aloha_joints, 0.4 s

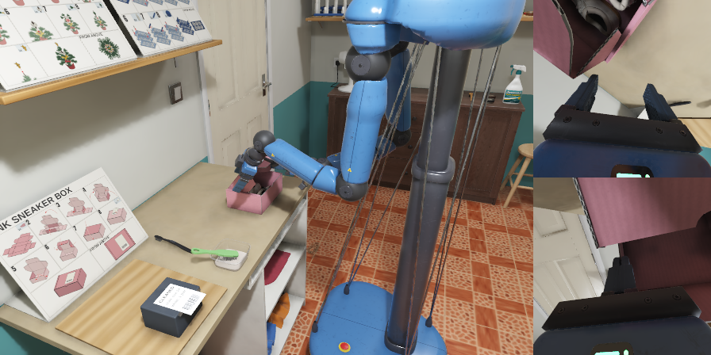R joints -32 -17 93 -97 -35 106, 495 -104 128, 99 -5 -13, 5 100 3, 2. L joints -7 -3 116 3 -77 36, 529 147 170, 57 -12 -81, -35 85 -38, 79. Torso joints 765. Base. Camera -97 1209 807, 38 -80 -46, -91 -42 -3
[-0.128, -0.058, 2.019, 0.050, -1.336, 0.626, 0.84, -0.563, -0.295, 1.618, -1.697, -0.612, 1.849, 0.02, 0.765, 0.000, 0.000, 0.000]

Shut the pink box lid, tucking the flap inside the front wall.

[0.065, 0.197, 1.685, 0.635, -1.573, 0.228, 0.84, -0.565, -0.292, 1.612, -1.713, -0.618, 1.865, 0.00, 0.765, 0.000, 0.000, 0.000]
